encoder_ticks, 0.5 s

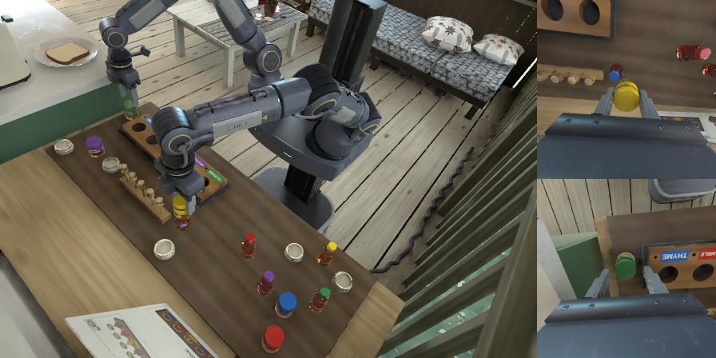R joints 16 28 -14 87 -14 57 -22, 459 -441 871, 0 0 -100, -1 100 0, 62. L joints -18 60 0 41 -19 86 21, 632 68 944, 0 1 -100, -1 100 1, 43. Torso joints 447. Base. Camera 888 457 1577, -55 -35 -75, -66 74 13
2232,2364,1894,3035,1893,2698,1800,62,1845,2727,2047,2512,1828,3028,2284,43,447,0,0,2048

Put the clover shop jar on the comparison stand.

2232,2365,1894,3035,1893,2697,1800,62,1698,2722,2073,2621,1832,2982,2471,34,448,0,0,2048
